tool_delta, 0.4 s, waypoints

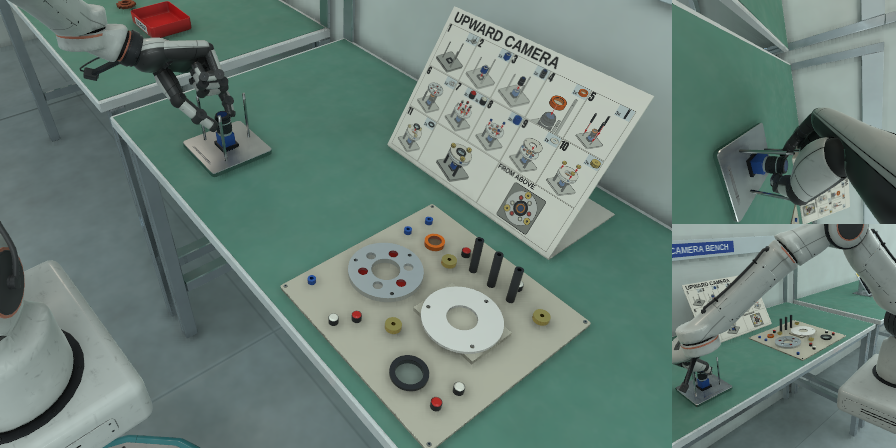R -238 643 1019, 57 76 -33, 55 -5 83, 17, tips 20 41 176, 21 94 178, 10 64 89, -14 61 79, -31 60 72. Camera 720, 0 68 73, 100 0 0

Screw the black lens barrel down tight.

R498496502459505453501t500499500i500499500m500500500r500500500l501500501
